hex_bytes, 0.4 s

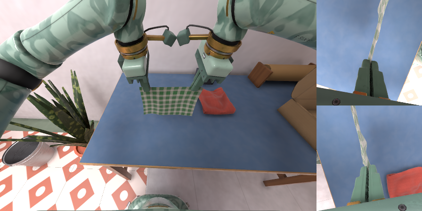R 121 220 276, -13 98 16, 0 -16 99, 2. L -39 222 276, 13 98 15, 0 15 -99, 2. Base. Head 0 49. Camera 1292, 0 75 66, 100 0 0

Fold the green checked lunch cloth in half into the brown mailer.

5B57B374877B8017FBFFFA6B84A7D58757F6811FE6800800800800800
